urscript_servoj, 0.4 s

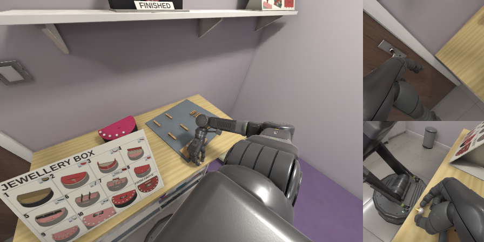R joints -19 65 -1 102 104 -87 -73, 189 -369 15, -42 3 -91, 8 100 0, 8, tips 15 30 124, 15 64 125, 6 43 74, -10 40 66, -21 39 59. L joints 86 40 -57 45 82 -74 -27, 657 376 281, -1 0 -100, -89 45 1, 96, tips 15 13 123, 23 -104 125, 6 -106 126, -10 -40 66, -21 -39 59. Torso joints 313. Base. Head -47 43. Camera 60 -61 628, 48 -53 -70, -73 -68 2
servoj([-0.3293, 1.1408, -0.0153, 1.7770, 1.8131, -1.5209, -1.2659]) # right
rq_move(232) # right
set_thumb([0.015, 0.030, 0.124]) # right
set_index([0.015, 0.064, 0.125]) # right
set_middle([0.006, 0.043, 0.074]) # right
set_ring([-0.010, 0.040, 0.066]) # right
set_little([-0.021, 0.039, 0.059]) # right
servoj([1.5002, 0.6912, -0.9993, 0.7770, 1.4267, -1.2940, -0.4688]) # left
rq_move(0) # left
set_thumb([0.015, 0.013, 0.123]) # left
set_index([0.023, -0.104, 0.125]) # left
set_middle([0.006, -0.106, 0.126]) # left
set_ring([-0.010, -0.040, 0.066]) # left
set_little([-0.021, -0.039, 0.059]) # left
set_torso([0.313])
set_base([0.000, 0.000, 0.0000])
set_head([-0.8257, 0.7550])

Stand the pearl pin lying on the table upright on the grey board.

rq_move(247) # right
set_thumb([0.015, 0.033, 0.124]) # right
set_index([0.015, 0.060, 0.125]) # right
set_ring([-0.010, 0.040, 0.065]) # right
set_index([0.023, -0.105, 0.125]) # left
set_base([0.000, 0.000, -0.0004])
